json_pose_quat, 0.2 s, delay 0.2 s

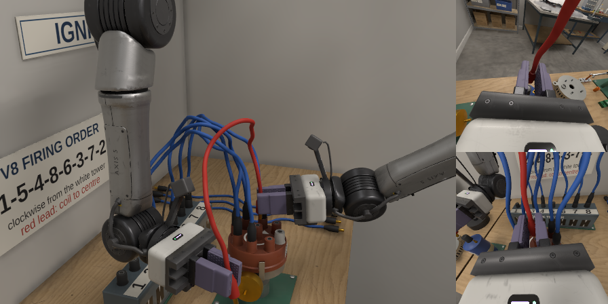R -167 85 204, -19 98 -9, 98 19 0, 14. L -387 99 197, -33 -94 -7, -94 33 0, 15. Base. Camera -857 -17 560, 91 22 -35, 24 -97 0
{"right": {"position": [-0.167, 0.085, 0.204], "rotation": [0.521, -0.472, -0.567, -0.429], "gripper": 0.014}, "left": {"position": [-0.387, 0.099, 0.197], "rotation": [0.556, 0.425, -0.596, 0.394], "gripper": 0.015}, "base": [0.000, 0.000, 0.000]}

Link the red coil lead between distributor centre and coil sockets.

{"right": {"position": [-0.167, 0.090, 0.202], "rotation": [0.521, -0.472, -0.565, -0.431], "gripper": 0.000}, "left": {"position": [-0.387, 0.098, 0.195], "rotation": [0.552, 0.428, -0.600, 0.390], "gripper": 0.000}}
